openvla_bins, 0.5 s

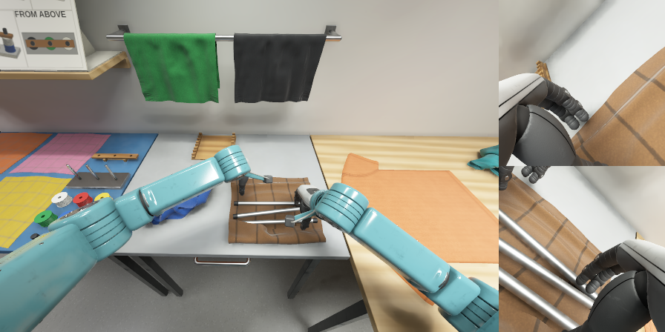R 149 137 556, -1 71 71, 2 -71 71, 62, tips 15 8 125, 21 85 126, 4 85 125. L -23 58 647, 0 70 71, -1 71 -70, 55, tips 15 -12 125, 21 -81 125, 4 -82 125. Base. Head 0 45. Camera 1290, 0 -71 -71

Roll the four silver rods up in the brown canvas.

116 122 133 128 128 128 215 128 126 128 128 131 128 128 131 128 128 128 128 128 128 128 147 128 128 128 128 128 128 128 128 128 128 128 128 128 128
